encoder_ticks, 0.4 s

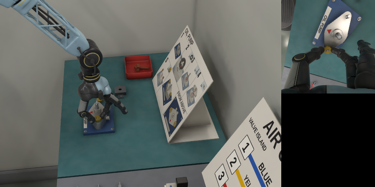R joints 18 36 16 109 -14 35 -10, 692 -56 67, 3 2 -100, 96 28 4, 19, tips 0 -24 175, 30 98 175, 0 18 177, -30 100 174. Torso joints 487. Camera 537 -1343 1091, 20 79 -58, 96 -27 -3
2253,2456,2228,3291,1891,2447,1932,19,0,-24,175,30,98,175,0,18,177,-30,100,174,487

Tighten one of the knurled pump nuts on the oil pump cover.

2251,2456,2226,3290,1892,2447,1937,23,0,-26,176,30,98,175,0,19,178,-30,99,175,487
